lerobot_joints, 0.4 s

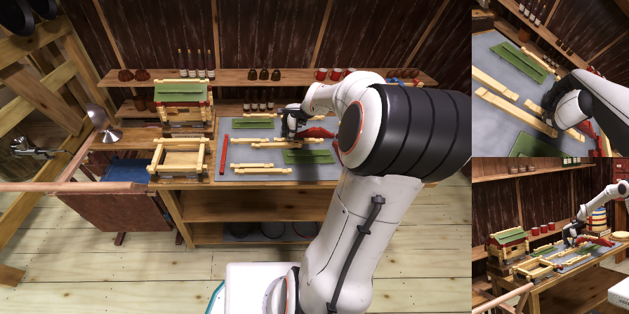R joints 12 15 106 11 28 -34, 684 -85 51, -1 0 -100, 100 1 -1, 21, tips 22 45 176, 34 87 178, 9 88 178, -14 57 94, -30 56 84. Torso joints 369. Base. Camera 20 155 634, 67 -1 -74, -1 -100 0
{"j1.pos": 12.2, "j2.pos": 15.2, "j3.pos": 105.6, "j4.pos": 11.3, "j5.pos": 28.0, "j6.pos": -34.3, "grip.pos": 15, "thumb_x.pos": 21.6, "thumb_y.pos": 45.3, "thumb_z.pos": 176.2, "index_x.pos": 33.5, "index_y.pos": 87.3, "index_z.pos": 178.1, "middle_x.pos": 8.5, "middle_y.pos": 88.0, "middle_z.pos": 177.6, "ring_x.pos": -13.8, "ring_y.pos": 57.2, "ring_z.pos": 93.9, "little_x.pos": -30.4, "little_y.pos": 55.6, "little_z.pos": 84.2, "t1.pos": 368.8, "forward.pos": 0.0, "left.pos": 0.0, "turn_left.pos": 0.0}

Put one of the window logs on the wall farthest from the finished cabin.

{"j1.pos": 11.8, "j2.pos": 17.7, "j3.pos": 102.2, "j4.pos": 9.9, "j5.pos": 28.8, "j6.pos": -33.1, "grip.pos": 15, "thumb_x.pos": 21.6, "thumb_y.pos": 45.2, "thumb_z.pos": 177.2, "index_x.pos": 33.2, "index_y.pos": 87.4, "index_z.pos": 177.6, "middle_x.pos": 8.5, "middle_y.pos": 87.9, "middle_z.pos": 177.6, "ring_x.pos": -13.9, "ring_y.pos": 57.1, "ring_z.pos": 93.3, "little_x.pos": -30.3, "little_y.pos": 55.6, "little_z.pos": 84.4, "t1.pos": 368.7, "forward.pos": -0.1, "left.pos": 0.2, "turn_left.pos": 0.0}
